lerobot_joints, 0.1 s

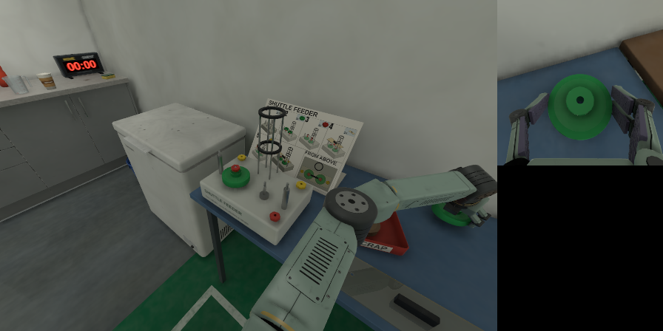R joints 50 90 89 48 108 54 -26, 448 -815 4, 14 -63 -77, -98 -22 0, 99. Torso joints 621. Base. Camera 239 -28 515, 76 -25 -59, -31 -95 0
{"j1.pos": 50.2, "j2.pos": 89.7, "j3.pos": 88.6, "j4.pos": 47.8, "j5.pos": 107.5, "j6.pos": 53.8, "j7.pos": -26.0, "grip.pos": 82, "t1.pos": 620.7, "forward.pos": 0.0, "left.pos": 0.0, "turn_left.pos": 0.0}

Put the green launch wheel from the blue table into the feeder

{"j1.pos": 50.2, "j2.pos": 90.0, "j3.pos": 88.4, "j4.pos": 47.9, "j5.pos": 107.3, "j6.pos": 54.1, "j7.pos": -25.9, "grip.pos": 71, "t1.pos": 620.7, "forward.pos": -0.1, "left.pos": 0.0, "turn_left.pos": 0.0}
